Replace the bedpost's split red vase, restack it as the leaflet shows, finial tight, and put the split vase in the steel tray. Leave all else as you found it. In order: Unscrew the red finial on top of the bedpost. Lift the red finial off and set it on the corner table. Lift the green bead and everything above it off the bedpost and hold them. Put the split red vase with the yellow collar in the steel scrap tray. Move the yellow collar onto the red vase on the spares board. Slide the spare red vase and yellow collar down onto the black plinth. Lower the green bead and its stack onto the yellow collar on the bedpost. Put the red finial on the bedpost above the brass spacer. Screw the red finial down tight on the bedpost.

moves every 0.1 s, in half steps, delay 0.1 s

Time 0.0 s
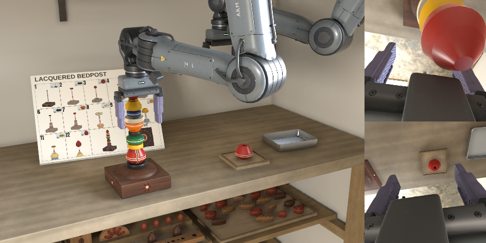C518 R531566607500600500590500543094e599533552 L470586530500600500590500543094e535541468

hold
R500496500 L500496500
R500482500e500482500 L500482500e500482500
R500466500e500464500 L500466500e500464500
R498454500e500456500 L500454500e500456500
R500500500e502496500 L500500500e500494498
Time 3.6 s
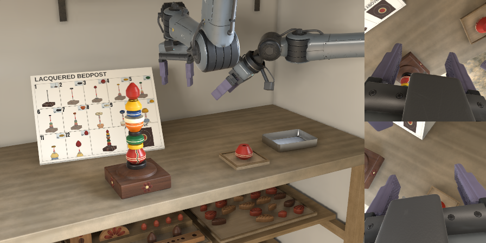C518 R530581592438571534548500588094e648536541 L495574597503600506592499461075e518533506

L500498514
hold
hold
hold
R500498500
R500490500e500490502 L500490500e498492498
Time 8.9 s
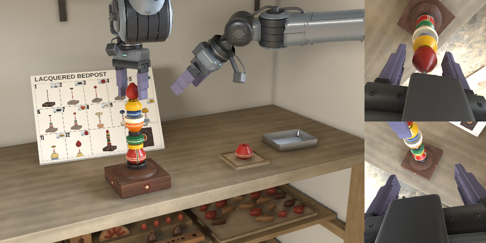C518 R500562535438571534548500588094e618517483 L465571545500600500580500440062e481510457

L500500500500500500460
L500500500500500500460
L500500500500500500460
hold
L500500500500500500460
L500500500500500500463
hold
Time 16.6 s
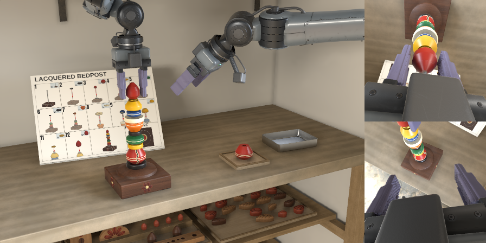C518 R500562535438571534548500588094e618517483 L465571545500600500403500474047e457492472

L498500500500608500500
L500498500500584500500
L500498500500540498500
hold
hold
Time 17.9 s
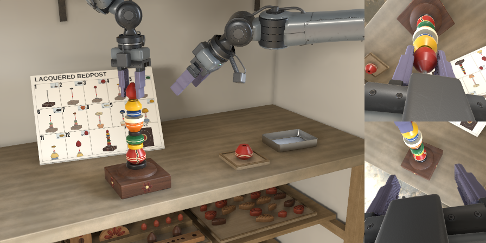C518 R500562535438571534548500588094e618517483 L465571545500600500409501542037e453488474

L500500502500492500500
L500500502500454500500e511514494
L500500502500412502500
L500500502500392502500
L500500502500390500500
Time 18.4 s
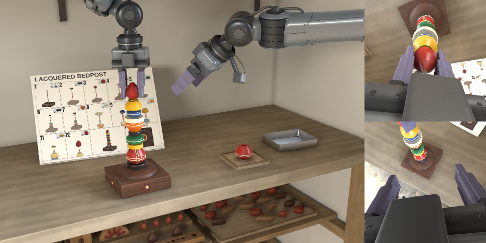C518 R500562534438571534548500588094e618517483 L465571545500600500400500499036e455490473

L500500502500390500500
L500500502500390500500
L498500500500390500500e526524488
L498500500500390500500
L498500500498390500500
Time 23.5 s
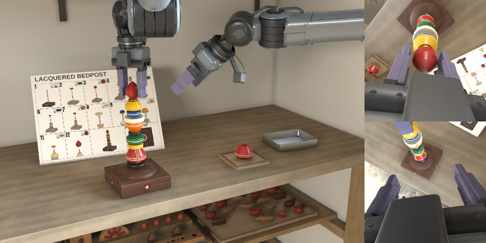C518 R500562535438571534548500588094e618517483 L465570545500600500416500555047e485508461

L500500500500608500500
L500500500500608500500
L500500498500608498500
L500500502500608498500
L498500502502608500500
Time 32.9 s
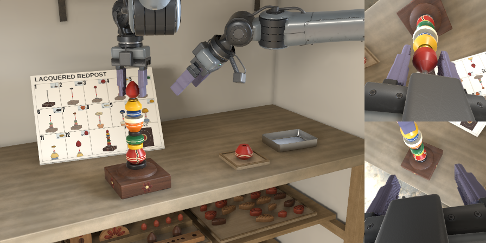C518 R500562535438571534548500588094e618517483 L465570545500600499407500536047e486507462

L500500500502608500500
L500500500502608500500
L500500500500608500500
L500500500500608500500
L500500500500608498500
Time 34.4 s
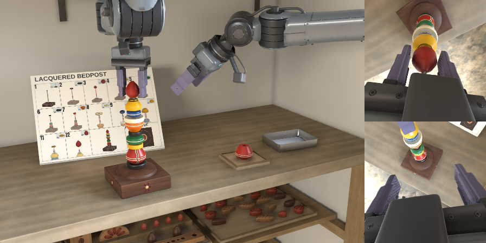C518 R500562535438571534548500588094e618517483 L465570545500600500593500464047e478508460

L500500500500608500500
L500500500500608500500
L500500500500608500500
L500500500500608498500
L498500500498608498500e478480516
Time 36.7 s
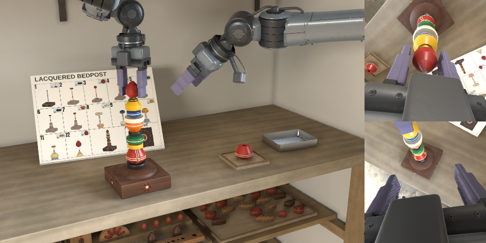C518 R500562535438571534548500588094e618517483 L465570545500600500409500542040e460495471

L500500500500500500463
hold
hold
L500500500500474500500e511510494
L500500500500430500500
L500500502500400500500e536530482
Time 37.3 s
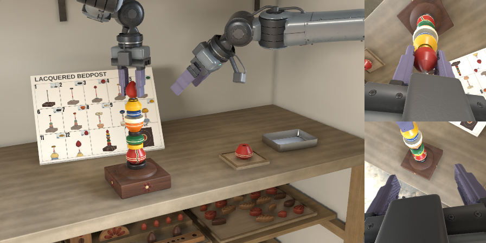C518 R500562535438571534548500588094e618517483 L465570545500600500404500528036e461495470

L500500500500392500500
L500500500500390500500e543534475
L500500500500390500500
L500500500500390502500
L500500500500390500500
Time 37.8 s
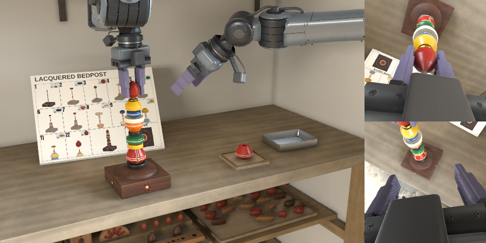C518 R500562535438571534548500588094e618517483 L465570545500600500427500432036e472503465

L500498500500390500500
L500498500500390500500
L500498500500390500500
L500498500498392500500
L500498500498392500500
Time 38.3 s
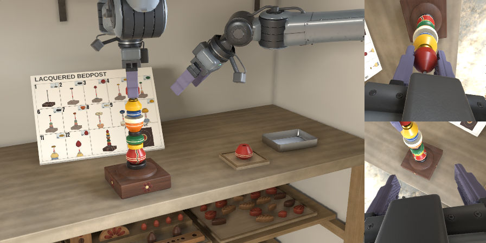C518 R500562535438571534548500588094e618517483 L465570545500600500523500403036e478508459

L500498500500390500500
L500498500500390500500
L500498500498392500500
L500498500498392500500
L500498500500390500500
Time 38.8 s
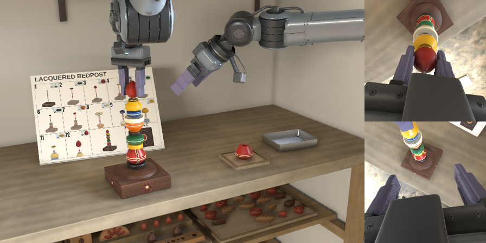C518 R500562535438571534548500588094e618517483 L465570545500600500596500471036e482510456

L500498500500390500500
L500498500500392500500
L500498500500392500500
L500498500500392498500
L500498500500392500500
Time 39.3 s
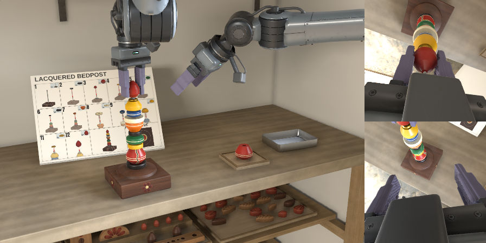C518 R500562535438571534548500588094e618517483 L465570545500600500573500568036e483510457

L500498500500392500500
L500498500500390500500
L500498500500390500500
L500498500500392500500
L500498500500392500500
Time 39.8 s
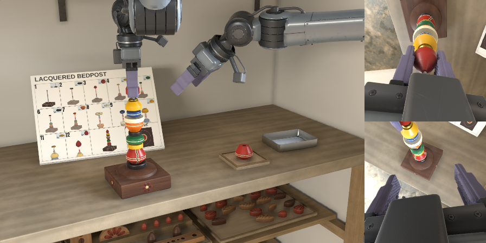C518 R500562535438571534548500588094e618517483 L465570545500600500477500597036e486507462

L500498500500392500500
L500496500500392500500
L500498500500392500500e508490515
L500500500498392500500e498500502
L500500498500392500500e500500500
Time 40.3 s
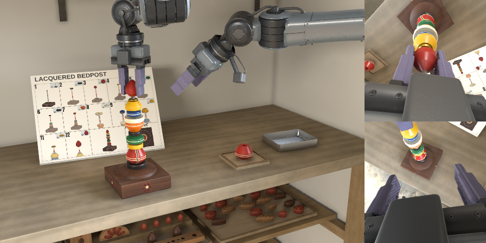C518 R500562535438571534548500588094e618517483 L465569545500600500404500529036e490503469

L500498500500390500500e502498502
L500500500500392500500e500498502
L500500500500392500500e505494507
L502500500500416500500e505494507
L500500500498460500500
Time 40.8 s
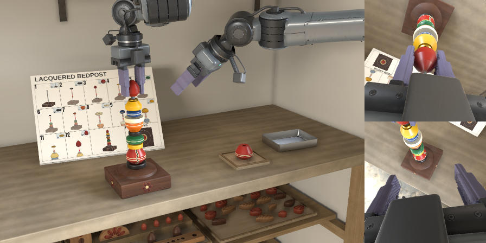C518 R500562535438571534548500588094e618517483 L465569545501600500425501434036e491502470

hold
hold
L500496500
L500492500
hold
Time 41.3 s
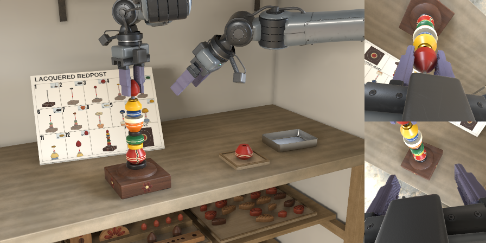C518 R500562535438571534548500588094e618517483 L465569545500600500432500427036e491502471

hold
hold
L500490502500504500500e491506491
L498482500500512500500e477510485
L493474495500534500500e464516477
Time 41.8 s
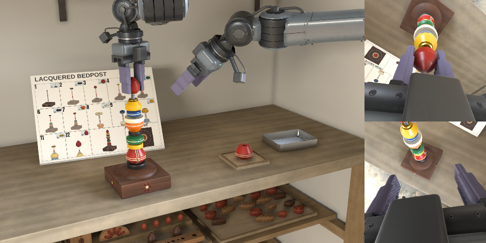C518 R500562535438571534548500588094e618517483 L465567545500600500430500429036e489502470

L489470492500558500500e457520468
L475480482500582500500e459524458
L461492470500600498500
L445500458502608498500
L432504452502608500500
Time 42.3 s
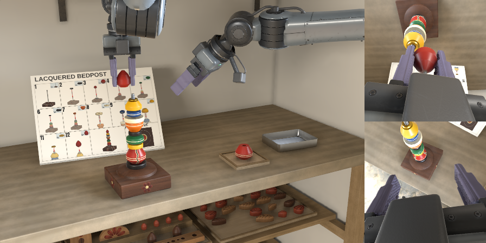C518 R500562535438571534548500588094e618517483 L458562540500600499400500493036e479508461

L425512449500608500500
L427520451500608500500
L439540457500608500500
L450562463500610500500
L459574470500610500500
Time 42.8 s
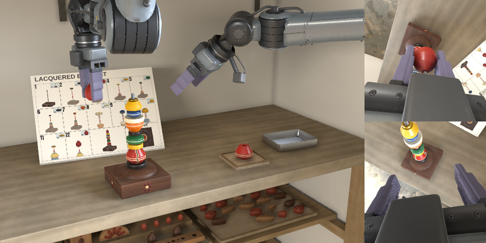C518 R500562534438571534548500588094e618517483 L439569527500600500443500582036e476514447

L466578475502608500500
L473568482502608500500
L479554485500606500500
L486536490500586500500
L491520495502560500500
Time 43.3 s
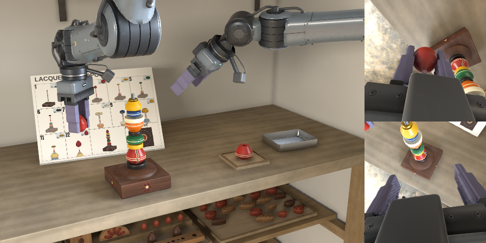C518 R500562535438571534548500588094e618517483 L432587521500600499540501592036e475514444

L498510498502532500500
hold
hold
hold
R500502500 L498502500
R500512500e500512500 L500510500e496512501
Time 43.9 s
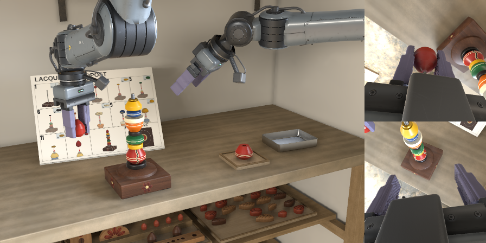C518 R500562535438571534548500588094e618517483 L431589521500600500558500581036e473514443

R500524500e500526500 L500522500e496526501
R500534500e500536500 L500534498e500536500
R500544500e500540500 L500544500e498538502
R500550500e500542500 L500550500e498540502
R500548500e500542500 L500548500e498540502
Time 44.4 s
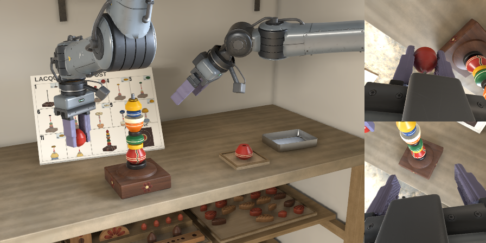C518 R500570535438571534548500588094e618524483 L431597521500600500558500581036e473521443

R500542500e500540500 L500542500e500540502
R500540500e500540500 L498538500e500538502
R500536500e500540500 L500536500e500540500
R500538500e500540500 L500538500e500540500
R500540500e500540500 L500540500e498540502
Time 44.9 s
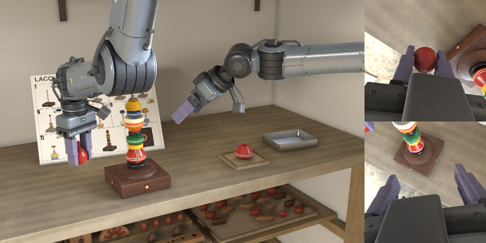C518 R500582535438571534548500588094e618535483 L431609521500600500558500581036e473532444

R500540500e500540500 L500540500e498540502
R500538500e500540500 L500538500e500540502
R500538500e500540500 L500538500e500540502
R500538500e500540500 L500540500e500540502
R500538500e500540500 L500538500e500540500
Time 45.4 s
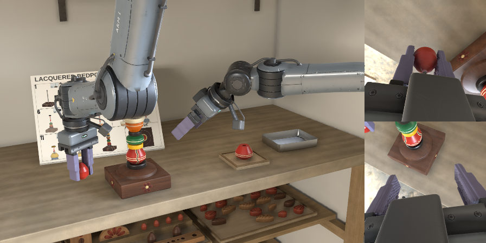C518 R500593535438571534548500588094e618546483 L431620521500600500558500581036e473543444

R500538500e500540500 L500536500e500540500
R500536500e500540500 L500536500e500540500
R500530500e500540500 L500530500e502540500
R500518500e502528500 L500518500e502530500
hold
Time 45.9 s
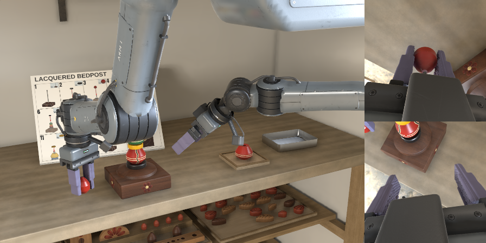C518 R500603535438571534548500588094e618557483 L431630521500600500558500581036e473554443

hold
hold
hold
hold
L500506500
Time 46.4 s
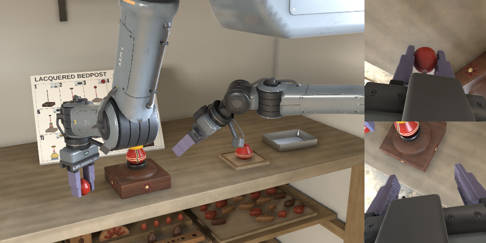C518 R500603535438571534548500588094e618559483 L431630521500600500558500581036e473556443

L500514500
L500518500
L500518500
L500516500
L500514500
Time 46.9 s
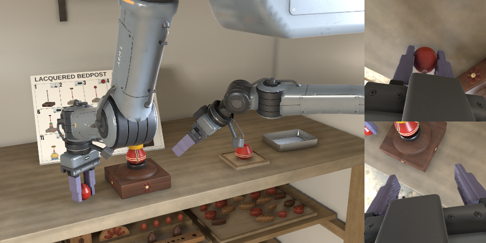C518 R500603535438571534548500588094e618559483 L431634521500600500558500581036e472555444

L500508500
L500504500
hold
hold
L500502500500500500536
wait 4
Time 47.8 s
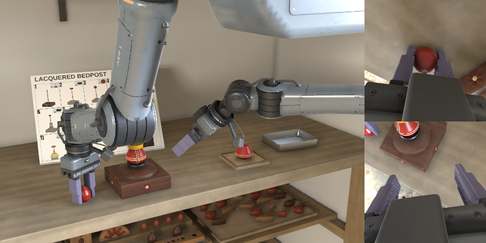C518 R500603535438571534548500588094e618559483 L431636521500600500558500582036e472555444

hold
hold
hold
L500496498
L500486498
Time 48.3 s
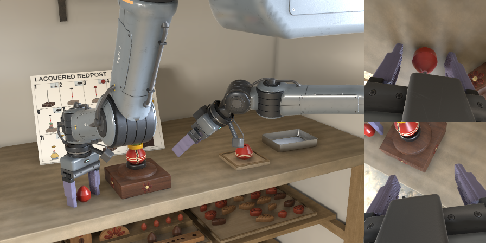C518 R500603535438571534548500588094e618559483 L431636521500600500558500581072e472555444

L500466500
L500444502
L502430502502504502500
L506424501507508505500
L514436500516516510500
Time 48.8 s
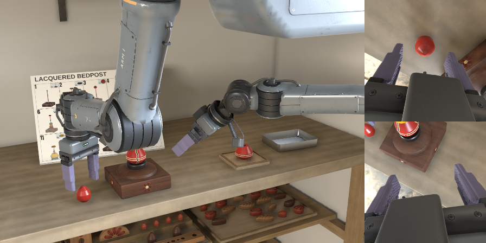C518 R500603535438571534548500588094e618559483 L431622521499600502560499580072e475557442

L524458500527526516500
L530476499534532521500
L532482499536534523500
L533482501538534522500
L535482503538536522500
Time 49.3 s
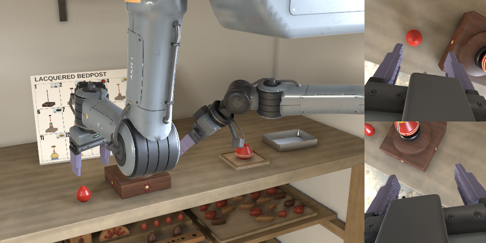C518 R500604535438571534548500588094e618559483 L438612521486594531579492560072e482561424

L537482502538536522500
L536480500538534522500
L539480502540532522500
L542480508542532520500
L547482515543530517500
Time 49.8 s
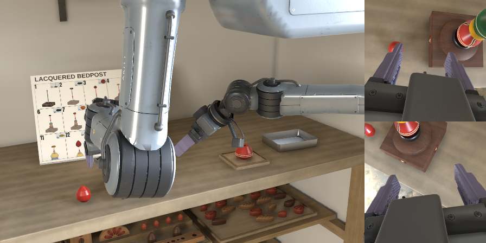C518 R500603535438571534548500588094e618559483 L448606522484572567596495528072e481559400

L550482522547526517500
L553484530549524513500
L552488534548520507500
L543490530539514504500
L530492522527508502500
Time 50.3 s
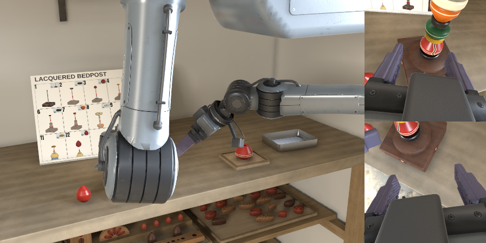C518 R500603535438571534548500588094e618559483 L462602529495536593600499505072e483557393

L518496511516506501500
hold
hold
hold
hold
L500500512
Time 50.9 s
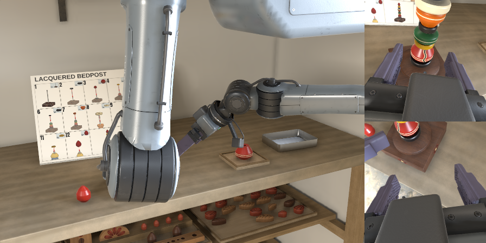C518 R500603535438571534548500588094e618559483 L465602531498526597600500502072e483558394

L498500525
L498502541
L499504555
L500504561
L499502559
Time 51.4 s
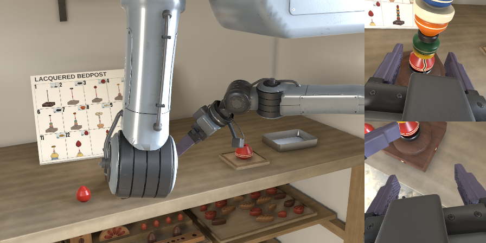C518 R500604534438571534548500588094e618559483 L465602540498526597600500502072e482560402

L499502545
L500502528
L500502512
hold
hold
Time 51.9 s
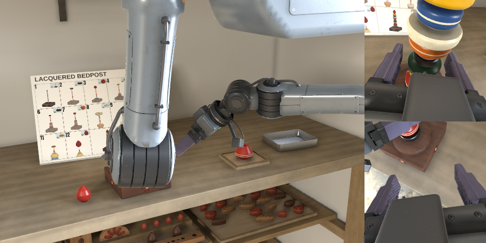C518 R500603535438571534548500588094e618559483 L465603550498526597600500502072e481561412

R500500500500500500480 L500500500500500500460
L500500500500500500460
L500500500500500500460
hold
L500500500500500500460
L500500500500500500460
L500500500500500500490
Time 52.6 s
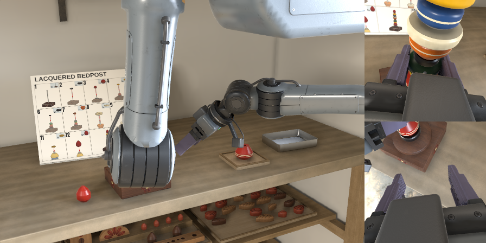C518 R500603535438571534548500588074e618559483 L465603550498526597600500502048e482561412

L500500500500500500490
L500498500500500500490
L500492500
L500484500
L500470500
L500454500
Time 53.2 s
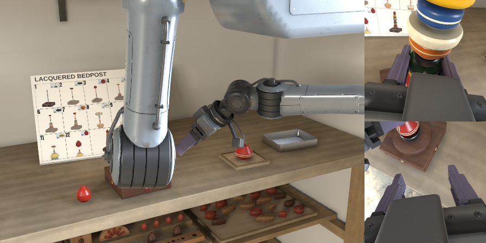C518 R500603535438571534548500588074e618559483 L465600550498526597600500502048e482561412

L500438500
L500428500
L498424502
L498422502
L500422500
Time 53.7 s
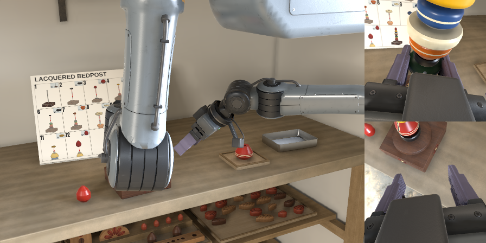C518 R500604535438571534548500588074e618559483 L465582550498526597600500502048e481560409

L500424500
L498432500
R498502500 L496442499
R492504501 L489460494
R482506503 L478476489
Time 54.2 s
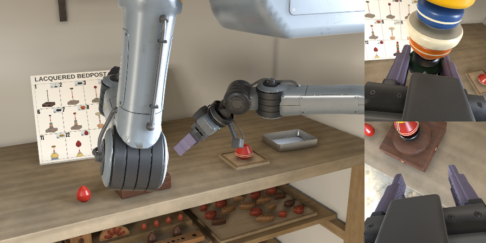C518 R499604535438571534548500588074e618559483 L464564550498526597600500502048e479560408

R465512508 L463488482
R447520510 L449496474
R431528513 L445498470
R423530514 L444500468e474492478
R426526518 L443500471
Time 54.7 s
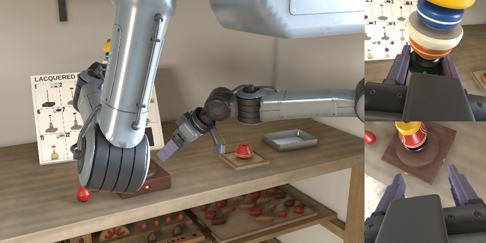C518 R488608537438571534548500588074e606560486 L454562544498526597600500502048e472558404

R434520521 L443500471
R443514521 L442500469
R449510520 L444500468
R453508522 L451500473
R457504523 L458500478
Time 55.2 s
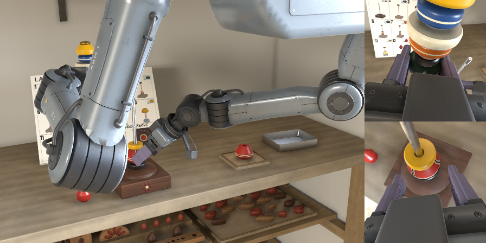C518 R469614543438571534548500588074e587558491 L437562535498526597600500502048e464555397

R469502519 L469500485
R480502511 L480500489
R491502506
hold
L500498500
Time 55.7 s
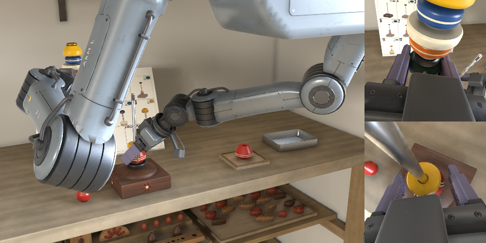C518 R462615546438571534548500588074e578555494 L431562531498526597600500502048e460553395

L500498500
R500500498500500500460
R500500500500500500460
R500500500500500500460
hold
R500500500
